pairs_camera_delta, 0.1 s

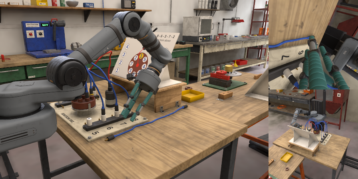R -27 105 901, -50 83 -26, 32 -10 -94, 36. Base. Camera 446, -1 -96 -29

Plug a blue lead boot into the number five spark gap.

position x=-2 y=+6 z=+0 rotation rx=+0.5 ry=+0.3 rz=-0.2
